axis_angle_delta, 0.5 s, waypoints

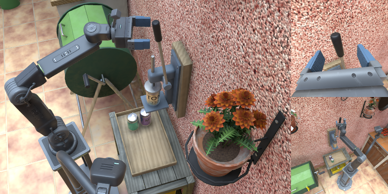R 403 -118 870, 83 -56 -1, -56 -82 -5, 92. Camera -13 -786 1593, 30 50 -81, 84 -54 -2

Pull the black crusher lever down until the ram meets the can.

position: -3.9 2.7 0.0; rotation: 0.69 0.71 0.09 0.1; gripper: 9.4
